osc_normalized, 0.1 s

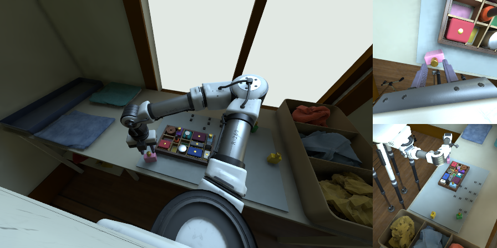R 491 274 105, 0 0 -100, 41 -91 0, 38. Base. Camera 247 21 621, 65 18 -74, 26 -97 0

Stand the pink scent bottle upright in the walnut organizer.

[-0.003, 0.002, -0.039, 0.000, 0.000, 0.000, 0.30, 0.000, 0.000, 0.000]
